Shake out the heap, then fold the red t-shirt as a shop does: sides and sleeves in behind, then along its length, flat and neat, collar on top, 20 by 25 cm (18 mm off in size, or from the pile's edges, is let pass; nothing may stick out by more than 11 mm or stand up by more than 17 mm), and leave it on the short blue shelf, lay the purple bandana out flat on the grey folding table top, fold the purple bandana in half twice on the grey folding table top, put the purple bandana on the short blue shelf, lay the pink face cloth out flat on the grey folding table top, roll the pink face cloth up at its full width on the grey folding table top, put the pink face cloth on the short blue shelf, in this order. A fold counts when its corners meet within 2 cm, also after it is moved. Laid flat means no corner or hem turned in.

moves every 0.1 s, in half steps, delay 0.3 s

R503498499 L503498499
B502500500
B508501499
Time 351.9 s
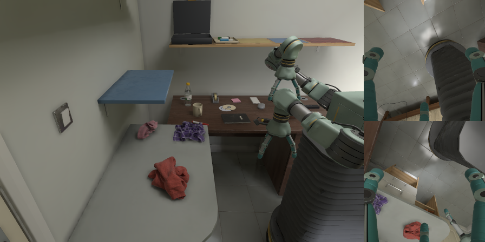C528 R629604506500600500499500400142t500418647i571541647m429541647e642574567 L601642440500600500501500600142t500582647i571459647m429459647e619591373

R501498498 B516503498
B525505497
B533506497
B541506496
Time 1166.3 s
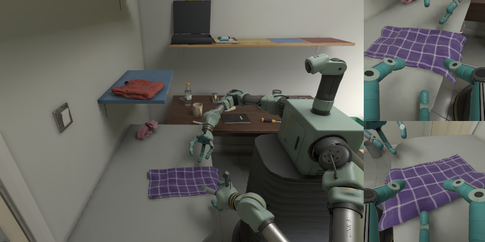C528 R524672469468547418423538552074t500455647i538522647m461523647e588632568 L532675413461549578575468558074t500545646i539478646m461477646e591648307

R572510539486504504500 L530508487516502504500
R572518535484504505500 L533518490519502503500
R568528530481504506500 L534528491520502502500
R556536523481504506500 L531534494520502502500
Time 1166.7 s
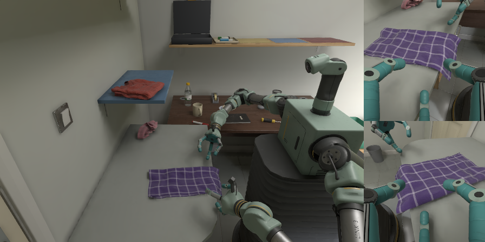C528 R536673476466541416424540551074t500455647i538522647m461523647e602633575 L537676410461543582576464555074t500545646i539478646m461477646e598646303

R543540517484504505500 L523536496517502502500
R534540514484504505500 L515536497516500504500
R525548504486504504500 L510544503514500503500e541576520
R516558495486502504500 L505552512516500504500e544598533
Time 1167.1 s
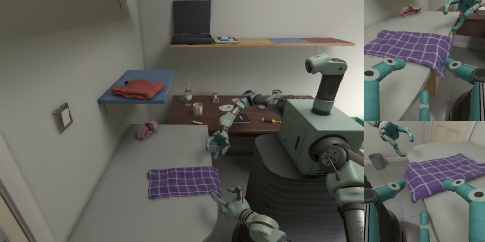C528 R546678481462531413424543548074t500455647i538522647m461523647e617638579 L542680409462533587577459549074t500545646i539478646m461478646e603644301

R507560488489502503500e523584470 L499552522512500502500e529592539
R500550484491500504500e517580468 L493542526510500503500e513576539
R498532487495500502500e512556474 L493526521e501546528
hold
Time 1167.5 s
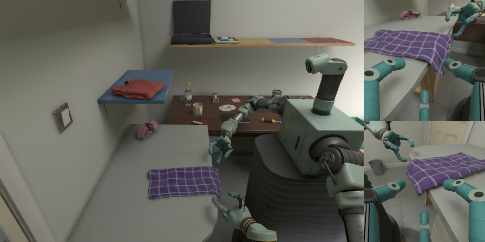C528 R550686482460523411423545546074t500455647i538522647m461523647e624647577 L543688410461524589578457546074t500545646i539478646m461477646e609654304

hold
L502498501
hold
hold
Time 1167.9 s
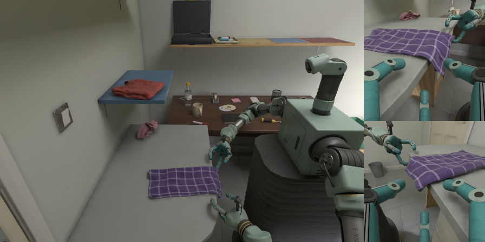C528 R549692480460520411423546545074t500455647i538522647m461523647e627658573 L542693413461521590578456544074t500545646i539478646m461477646e610664309

hold
hold
R501498498 L501498498
hold
L499498497
R501498498 L501496498
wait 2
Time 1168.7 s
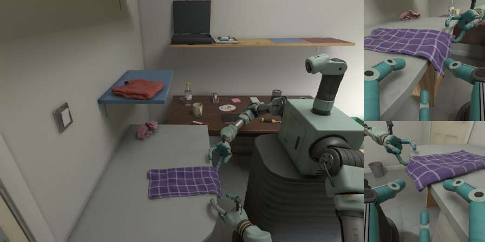C528 R549692480460520411423546545074t500455647i538522647m461523647e627658573 L542693413461521590578456544074t500545646i539478646m461477646e610664309

hold
R500496496 L500498504
R499494493 L496498511
R499494486e494508494 L493498521
R498492483500502500500e493512492 L491496529
R497494480e491514491 L491496534501500498500
R496494477e489512492 L492496535
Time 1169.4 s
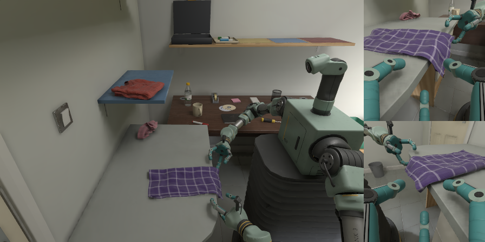C528 R549692479460520411423546545074t500455647i538522647m461523647e626658572 L542693413461521590578456544074t500545646i539478646m461477646e610664309

R496494477e484512491 L494496536
R496494477e484510491 L497496535
R496496477e483508493 L498496538502500501500
R495496479e481506492 L499496536
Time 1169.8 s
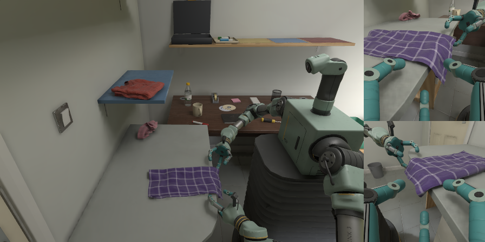C528 R549691477459520411423546545074t500455647i538522647m461523647e625660571 L540693418461521590578456544074t500545646i539478646m461477646e603664310

R496496477e480506491 L500496537
R496496477e479506493 L500496534
R496498477e479504493 L504494534
R497498480e481504494 L507496533e441474520
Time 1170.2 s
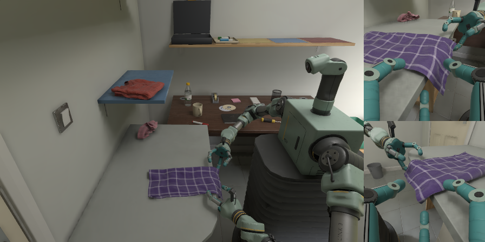C528 R547691472459520411424546545074t500455647i538522647m461523647e622661570 L539692425461520590578455544074t500545646i539478646m461477646e594661312

R499498486e485502494 L507496529e453480520
R500498488e489502496 L508498523e465486518
R502498492e492500498 Le483494511
Re495502497
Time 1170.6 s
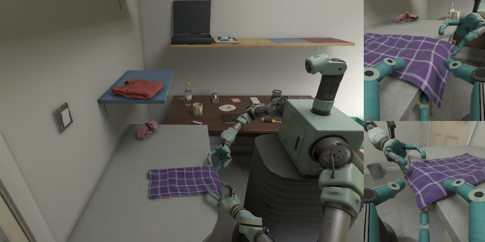C528 R547690469459520411424546545074t500455647i538522647m461523647e619662569 L539692430461520590578455544074t500545646i539478646m461477646e584656315

hold
L502496501
hold
hold
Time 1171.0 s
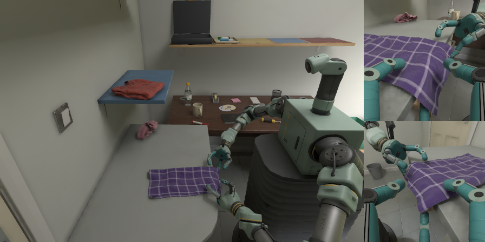C528 R546691467459520411424546545074t500455647i538522647m461523647e618662569 L540692433461521590578455544074t500545646i539478646m461477646e580654317

hold
R500498500501500498500t500505500i496497500m504497500 L508498502497498501500t500495500i496502500m504502500
L514498503
Rt500505500i495497500m505497500 L516496504t500495500i496502500m504502500
Rt500505500i495498500m505497500 L513498505t500495500i496503500m504502500
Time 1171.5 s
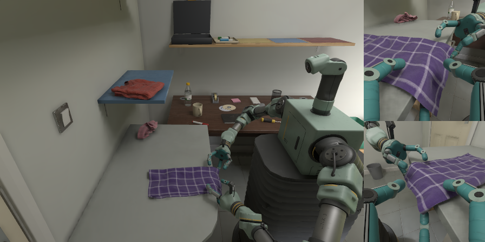C528 R546690467459520411423546545074t500455647i538522647m461523647e618662569 L540692434461521590578455544074t500545646i539478646m461477646e579654317

R503498499t500505500i495498500m505497500 L509496505t500495500i496503500m504502500
Rt500505500i495497500m505497500 L509498505t500495500i496503500m504503500
Rt500505500i495497500m505497500 Lt500496500i496502500m504503500
Rt500505500i495497500m505497500 L506498501t500496500i496502500m504503500
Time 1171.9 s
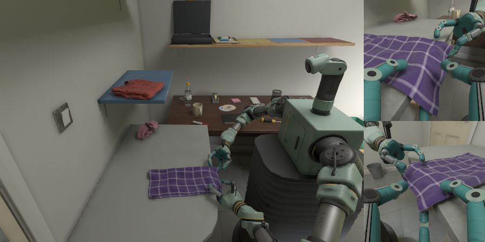C528 R546691467459521411424546546063t500460647i534519647m465520647e617662569 L542692434460522589578456545065t500539646i535480647m465479646e578653318

Rt500505500i495497500m505497500 L507498499t500496500i496502500m504502500
Rt500505500i495497500m505497500 L507498499t500496500i496502500m504502500
R501498498t500505500i495497500m505497500 L508498498t500496500i496502500m504502500
Rt500505500i495497500m505497500 L507498499t500496500i496502500m504502500
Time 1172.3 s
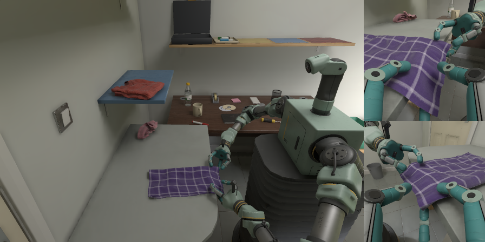C528 R546691467459521411424546546048t500468647i527516647m472516647e617662569 L543692435460522589578456545052t500533646i530483647m470483646e578653318

R501500498t500505500i495497500m505497500 L509498500t500496500i496502500m504502500
Rt500505500i495497500m505497500 L509498500t500496500i496502500m504502500
R502500501t500505500i495497500m505497500 L509498500t500496500i496502500m504502500
R502500501t500505500i495497500m505497500 L510498499t500496500i496502500m504502500
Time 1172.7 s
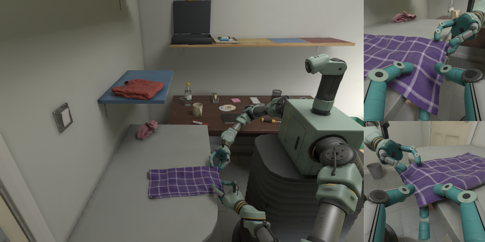C528 R546691467459521411424546546035t500474647i522513647m477513647e617662569 L544692435460522589578456545042t500528646i525485647m474485646e578653318

Rt500505500i495497500m506497500 Lt500496500i496503500m504502500
R503500499t500505500i495497500m506497500 L507500499t500496500i496503500m504503500
R501500498t500505500i495497499m506497499 L507500499t500496500i496503500m504503500
Rt500505500i495497499m506497499 Lt500496500i496502500m504503500
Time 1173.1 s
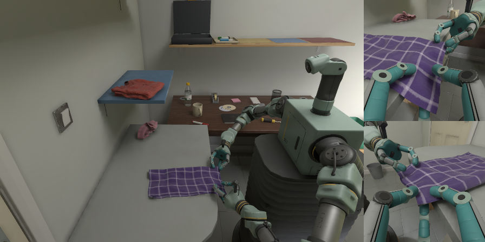C528 R546691467459521411424546546022t500480647i516509647m483509647e618662569 L545692435460521589578456545031t500523646i521488647m479488646e578653318

R501500498t500505500i495497500m505497500 L507500499t500496500i496502500m504502500
R502500501t500505500i496497500m505497500 Lt500496500i495502500m504502500
R502502501t500505500i495497500m505497500 L507500499t500496500i495502500m504502500
Rt500506499i494497499m506496499 L504500500t500496500i495503500m504503500
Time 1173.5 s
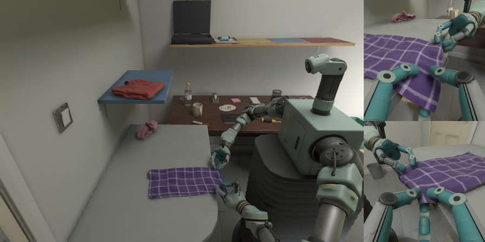C528 R546691467459521411424546546011t500486647i511507647m489506647e618662568 L546692435460521589578456545022t500518646i517491647m483490647e579653318

Rt500507499i493496499m507496499 L504500500t500496500i495503500m505503500
Rt500506499i494497498m504498498 Lt500496500i495503500m505503500
Rt500512494i484491490m517491490 Lt500496501i495503500m505503500
Rt500522487i472484479m528484479 Lt500495500i494503499m506503499
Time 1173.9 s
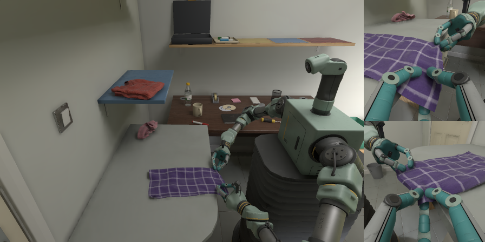C528 R546692467459521411424546545003t500490648i509505649m492504649e618663568 L547693434460521589578456545010t500513646i511493647m488493647e579654317

Rt500528481i465479469m536479469 Lt500494500i493503499m507504499
Lt500493499i493503499m504502498
Lt500492499
Lt500492496i489505494m513508493
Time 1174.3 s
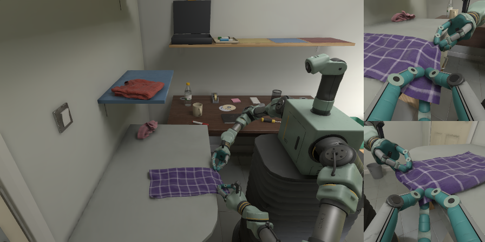C528 R546692467459521411424546546002t500492648i508505649m492505649e618663568 L547693435460521589578456545003t500509647i508496648m490495648e579654317

Lt500483490i478513484m525516484
Lt500475482i468519472m535521473
Lt500472480i465519468m537522469
Li465519469
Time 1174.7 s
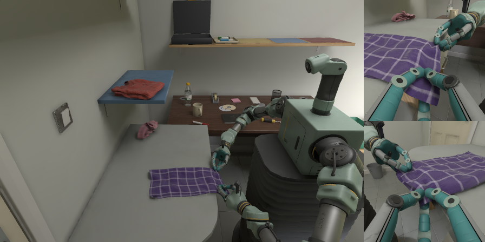C528 R546692467459521411424546546001t500492648i508505649m492504649e618663568 L547693435460521589578456545001t500506649i506497649m490493649e579654318

Lt500473481
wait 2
R504494497498500495500 L501494498503500495500
R504492497497502489500 L501492498506500489500
R505486496494504478500 L500486496509498480500
R506484494490506472500 L498484495511498472500
R507482492489508466500 L498482492514496466500
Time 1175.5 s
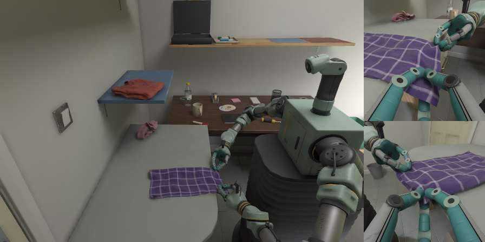C528 R546692467460521411425547545001t500492648i508505649m492504649e618663568 L547693434461521589577454545000t500506648i506498649m491494649e579654317

R508482490487508466500 L498484492515496465500
R505482491487508466500 L498486492513496464500
R506482489487508466500 L498486492512496466500
R506484489489508466500 L497486489510496465500
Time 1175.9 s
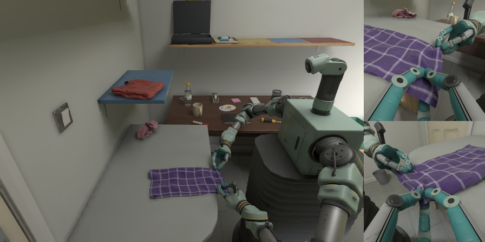C528 R547690466460522411433559545001t500492648i508505649m493505649e615659570 L546691434463522590570442543000t500506648i506498649m491494649e580653316

R506484489489510466500 L497486489510496465500
R505484487490510465500 L496488486508496464500
R505484487490510465500 L496488486508496464500
R503484486490508465500 L497490485508496465500
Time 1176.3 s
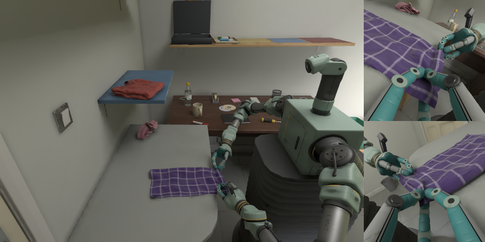C528 R547687464460524411451576543001t500492648i508505649m493505649e611654571 L546689432465523591553425539000t500506648i506498649m491494649e582652314

R505486487490508467500 L495490484509496466500
R502486488490508472500 L496492486507498470500
R503490490494506478500 L497494489506498476500
R504492493496504486500
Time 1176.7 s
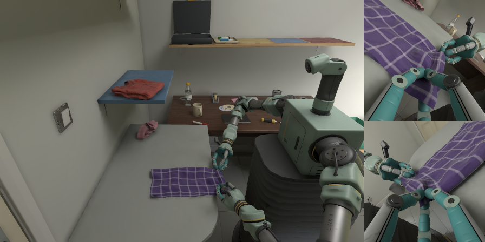C528 R548685463460526412468586540001t500492648i508505649m493505649e605647572 L545687430468526591537414537000t500506648i506498649m491493649e582649313

R502496496
hold
L503496499500500500500
hold
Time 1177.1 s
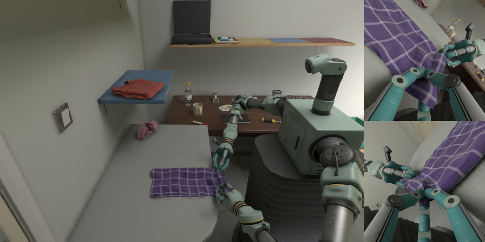C528 R548684461461528412482591537001t500492648i508505649m493505649e601643572 L544687428471527592522409534000t500505648i506498649m491493649e583647311

hold
R502494501 L500494500
R502486501e500488500 L500486500e499490502
R502470501e500474500 L500472500e499476502
R503454499e498458499 L503456499e499460502
R503442499e496446500 L503442499e496446500
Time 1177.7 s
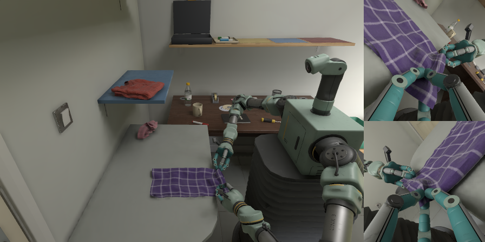C528 R548684461461528412483591537001t500492648i508505649m493505649e600643571 L544686428471527592522409534000t500505648i506498649m491493649e583647311

R503440499e496442500 L503438499e496442500
R503438499e496442500 L502438501e496442500
R501442498e498446499 L502444501e497446501
R503440499e498446499 L502442501e497446501
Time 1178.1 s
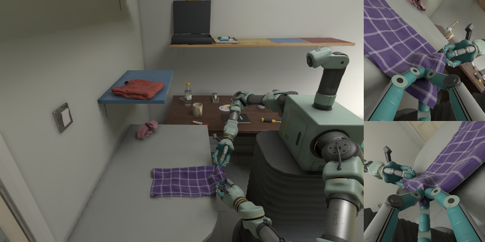C528 R548676461461528412483591537001t500492648i508505649m493505649e600637572 L544679428471527592522409534000t500505648i506498649m491493649e583641311

R502446501e498448499 L503446499e499448502
R502446501e498450499 L503446499e499448502
R502448501e498450499 L503446499e499450502
R501446498e498452499 L502446501e499450502
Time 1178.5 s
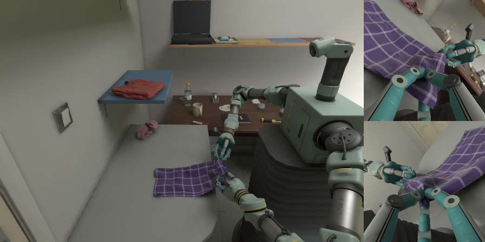C528 R548667461461528412483591537001t500492648i508505649m493505649e600627572 L544669428471527592522409534000t500505648i506498649m491493649e583631311

R503446499e498450499 L502446501e499450502
R503446499e499450497 L502446501e499450502
R503446499e499450497 L502446501e499448502
R503446499e501452498 L503446499e501450503
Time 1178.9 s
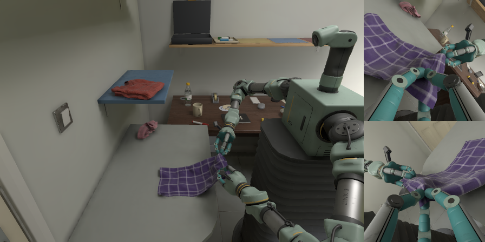C528 R548659461461528412483591537001t500492648i508505649m493505649e600618572 L544662428471527592522409534000t500505648i506498649m491493649e583623311

R503454499e502458496 L503454499e503458504
R503468499e502472496 L503468499e505472503
hold
hold
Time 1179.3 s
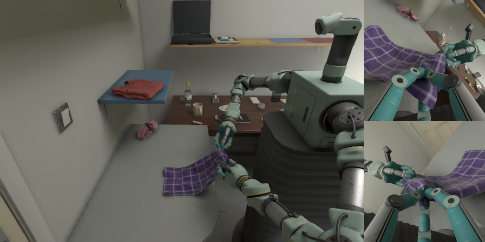C528 R548649461461528412483591537001t500492648i508505649m493505649e600609572 L544652428471527592522409534000t500505648i506498649m491493649e583614311

hold
hold
hold
hold
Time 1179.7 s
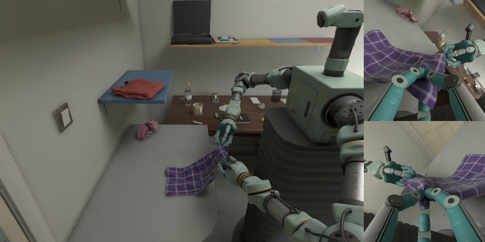C528 R548647461461528412483591537001t500492648i508505649m493505649e601606571 L544650428471527592522409534000t500505648i506498649m491493649e584610311

R502492501 L503494499
R502480501e498484499 L502482501e497484501
R502464501e498468499 L502464501e496466503
R503446499e496450498 L502444501e496448503
R503438499e496442498 L503438499e497440501
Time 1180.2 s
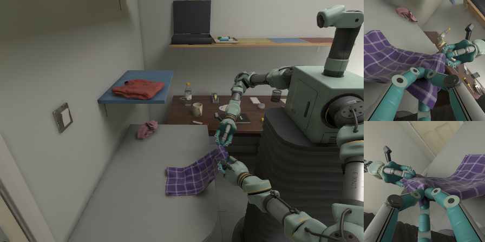C528 R548646461461528412483591537001t500492648i508505649m493505649e600606572 L544649428471527592522409534000t500505648i506498649m491493649e584610311

R503440499e496444498 L503442499e499444502
R503454499e499458497 L503454499e501456503
hold
R501490498
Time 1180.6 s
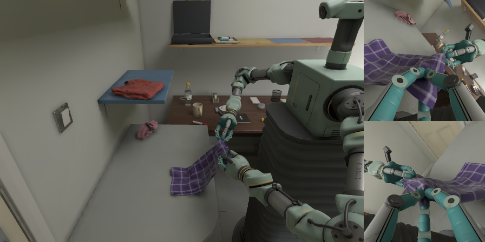C528 R548638461461528412483591537001t500492648i508505649m493505649e600598572 L544641428471527592522409534000t500505648i506498649m491493649e583603311

hold
hold
hold
hold
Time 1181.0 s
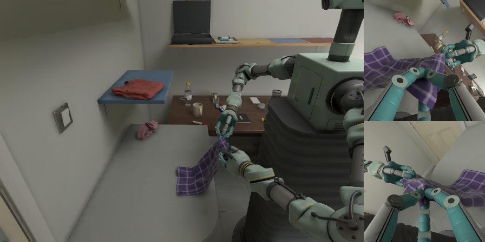C528 R548634461461528412483591537001t500492648i508505649m493505649e601593571 L544637428471527592522409534000t500505648i506498649m491493649e584597311

R504496500499500497500 L502496501501500498500
R502500501499502493500 L500500500501498494500
R497506501496502486500 L497506501500498487500
R492512502494506478500 L495512502502496476500
R489516503491506470500 L492518502504496468500
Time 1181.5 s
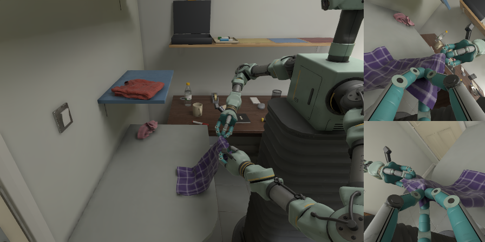C528 R548634461461528412483591537001t500492648i508505649m493505649e600593572 L544637428471527592522409534000t500505648i506498649m491493649e583597311

R487520502492508464500 L492520502504494463500
R485520503492508461500 L490522501503494461500
R485520503492508461500 L490520501503494461500
R484518505491510463500 L487520502503494461500
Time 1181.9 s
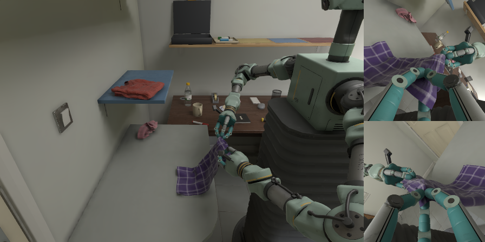C528 R547636461462530412494594534001t500492648i508505649m493505649e600593571 L543639428472529592511406533000t500505648i506498649m491493649e582597312

R482520504493510462500 L485520503503494461500
R479522505493510462500 L482522504502492462500
R475524504493508462500 L477524504500492462500
R471524507493510462500 L477524505500492462500
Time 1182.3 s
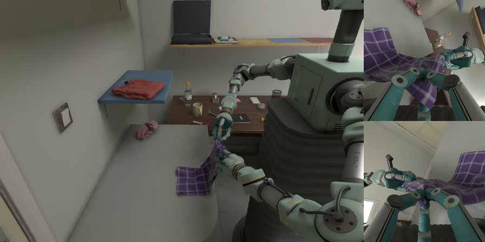C528 R544640462465533412516594529001t500492648i508504649m493505649e597593570 L541643429476533591488406531000t500505648i506498649m491493649e578596314

R469524506495510463500 L473524504500492462500
R468522505496510461500 L473524504500492462500
R467524507496510461500 L470524504500492462500
R465522506496510461500 L470522504498490462500
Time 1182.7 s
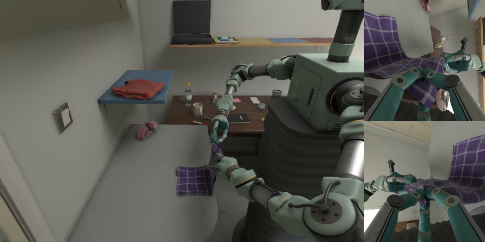C528 R540644463468537413538589524001t500492648i508504649m493505649e593592568 L537648429481537591466411529000t500505648i506498649m491493649e573595317

R465522506498510462500 L468522505498490462500
R463522505498510462500 L468520505496490461500
R463522505498510462500 L468522505496490461500
R461522504498510462500 L466520504496490461500
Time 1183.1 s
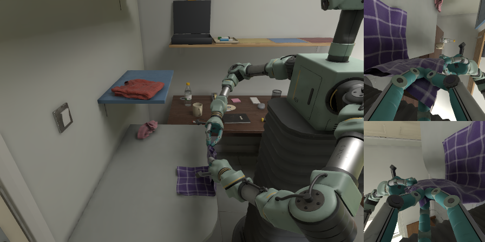C528 R534649464472541413559579518001t500492648i508504649m493505649e587590565 L532652430485541590445421527000t500505648i506498649m491493649e568593322

R463522505498510462500 L466520504498490462500
R463522505498510462500 L466520504498490462500
R465524506500512462500 L469520503495488463500e460484549
R466524504500514462500 L469520503495488463500e462484548
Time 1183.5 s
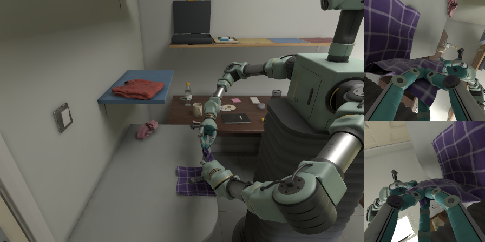C528 R528653464476545414574566514001t500493648i508504649m493505649e580588560 L527656431489545589429434525000t500505648i506498649m491493649e561590328

R466522504501514464500 L469520503494486465500e465484547
R468524505501516464500 L471522503494484465500e467490548
R470524504501516464500 L473522504494484465500
R470524504501516464500e460494453 L473520504494484465500
